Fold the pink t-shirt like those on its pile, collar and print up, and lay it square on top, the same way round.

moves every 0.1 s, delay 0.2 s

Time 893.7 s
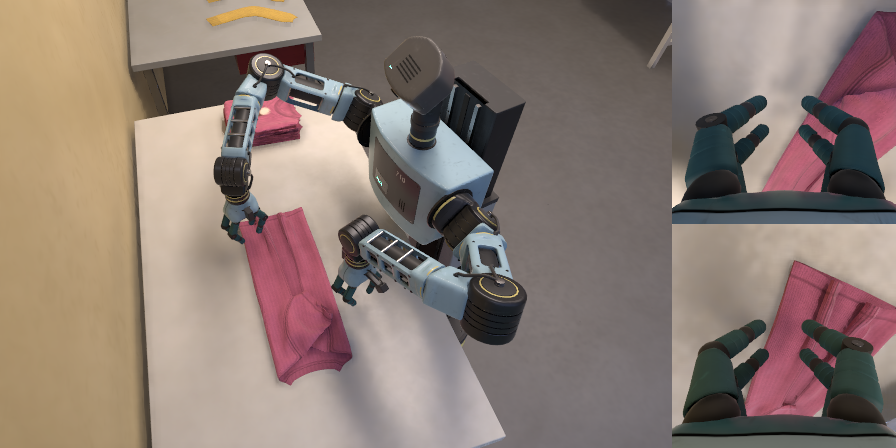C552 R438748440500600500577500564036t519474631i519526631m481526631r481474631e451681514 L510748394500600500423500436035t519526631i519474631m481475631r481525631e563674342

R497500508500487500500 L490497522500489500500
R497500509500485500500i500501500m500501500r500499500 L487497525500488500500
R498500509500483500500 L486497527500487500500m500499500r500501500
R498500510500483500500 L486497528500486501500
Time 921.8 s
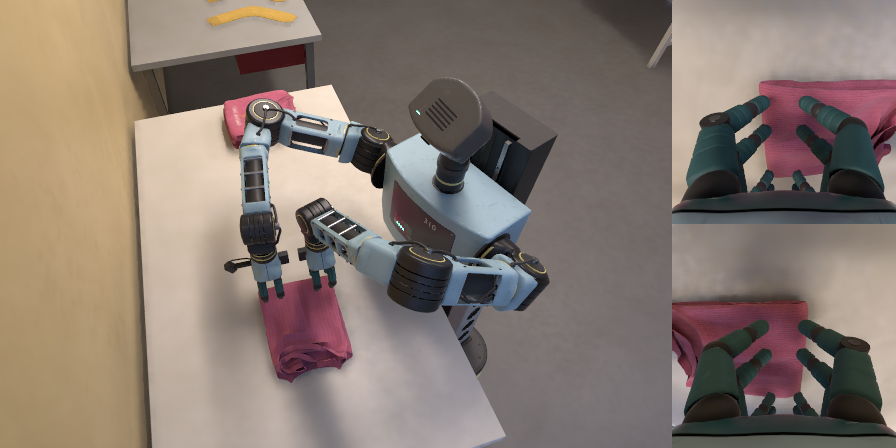C552 R457751397502600493475507597029t519477631i519523631m481522631r481478631e454688477 L488751405503600493525493403029t519523631i519477631m481478631r481522631e533669354

hold
hold
hold
hold
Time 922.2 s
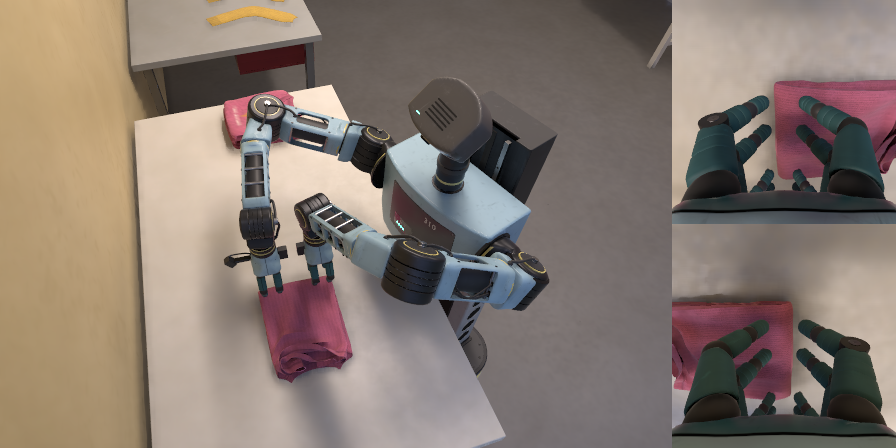C552 R457752401502600493475507597029t519477631i519523631m481522631r481478631e455688480 L487752409503600493525493403030t519523631i519477631m481478631r481522631e531670357

hold
hold
L502499499
Li500501500
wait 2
R501502499 L501503499
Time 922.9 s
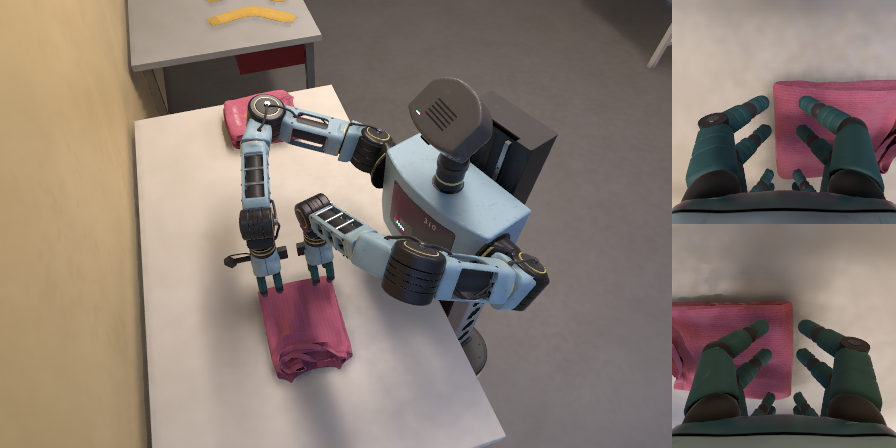C552 R457752401502600494475506597029t519477631i519523631m481522631r481478631e455688480 L487752408503600493525493403030t519523631i519477631m481478631r481522631e532670357

R501504499499501500500 L500505499
R501507499 L500508499
R500509500 L500509499
R500510500 L500510500
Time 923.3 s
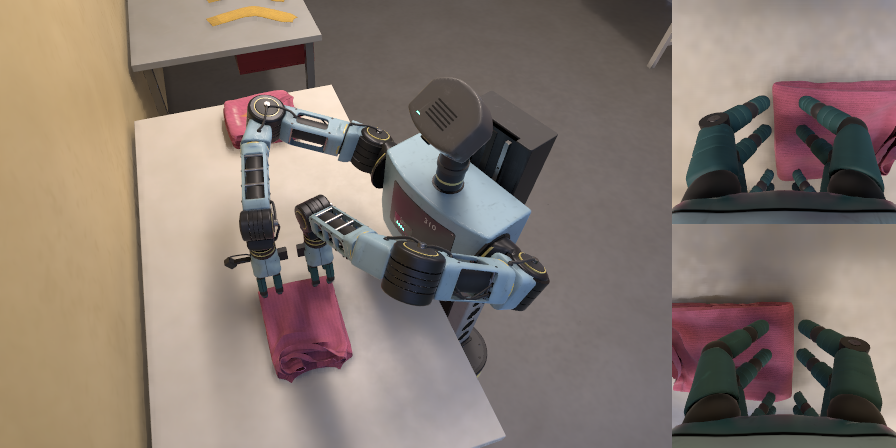C552 R457753400502600493475507597029t519477631i519523631m481522631r481478631e454688480 L487753408503600493525493403029t519523631i519478631m481478631r481522631e531670357

R501510500 L499510500
R501509500 L499509500
R501508500 L500508499
L501505499
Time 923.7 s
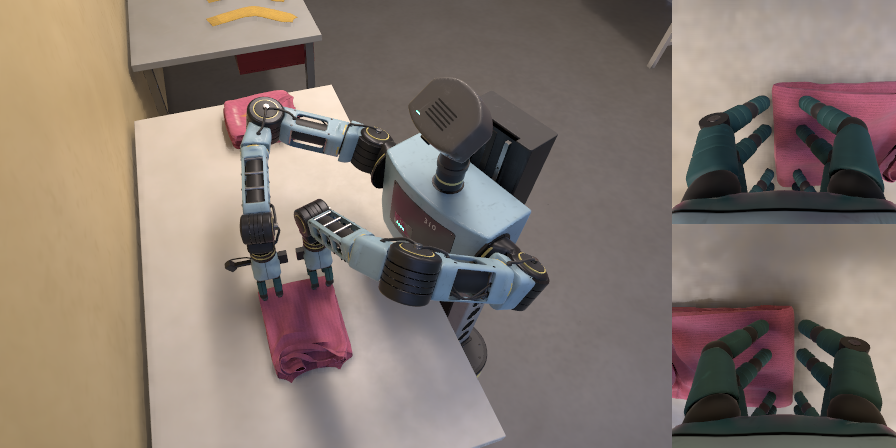C552 R456756400502600493476507597029t519477631i519523631m481522631r481478631e454689480 L486757408503600493525493403029t519523631i519478631m481478631r481522631e530672357

hold
hold
hold
R501500500 L501500500
R501501499 L501501500
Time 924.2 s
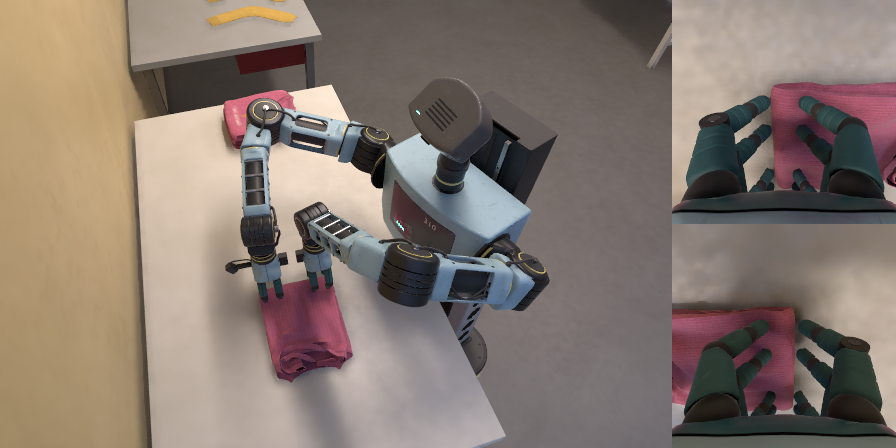C552 R456758401502600493476507597029t519477631i519523631m481522631r481478631e454690480 L486758408503600493525493403029t519523631i519478631m481478631r481522631e530673357

R501502499 L501503500
L501503499
R502502500 L501503499r500501500
L501503499
R501502500
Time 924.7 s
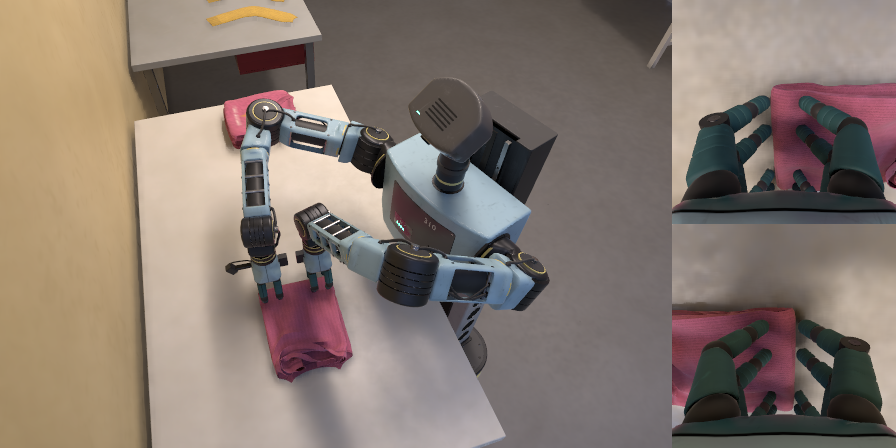C552 R456759400502600493476507597029t519477631i519523631m481522631r481478631e454690479 L486759408503600493525493403029t519523631i519478631m481478631r481522631e529673358

Lt500500501
hold
R501501499t500501499 L501501500r500502501
L501502500
R501502500 Lt499501500
